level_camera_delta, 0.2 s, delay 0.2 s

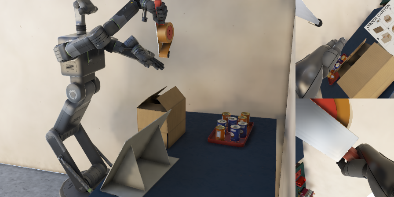R 55 147 1758, -4 40 -91, 100 1 -4, 0, tips 38 65 101, 20 40 66, 6 40 65, -9 36 62, -23 34 59. L -15 463 1946, 17 97 -17, -68 24 69, 30, tips 56 -103 74, 27 -143 97, 4 -153 102, -17 -144 98, -40 -124 84. Base. Camera 1592, -1 30 95, 100 4 0

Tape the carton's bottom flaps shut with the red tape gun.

R489492510501500499500t496509495i500504487m501507492r500506488l501505485 L492495507499500499501i500501501m500500500r500500500l500500501 B499500501
